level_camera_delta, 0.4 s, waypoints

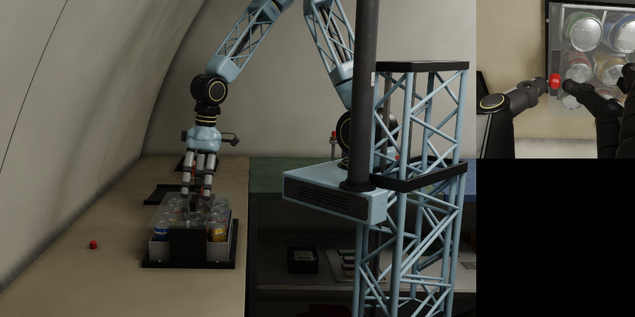R -113 381 1382, -11 99 -1, -3 -1 -100, 20, tips 0 -24 176, 30 99 175, 0 20 178, -30 94 176. Base. Camera 1362, 0 22 98, 100 0 0

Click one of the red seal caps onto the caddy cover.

R501490501499500499503t500499500i500523484m500502500r500526485 B500500500
